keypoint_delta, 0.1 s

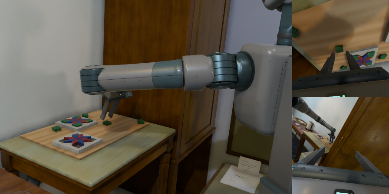R 615 205 1444, -100 7 4, 1 -37 93, 128. L -174 453 1370, -32 92 24, -61 -1 -79, 47. Base. Camera 509, 2 24 97, 100 -6 0

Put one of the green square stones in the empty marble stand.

R500500500500500500500500500 L500509501501501502501500502 B500500500
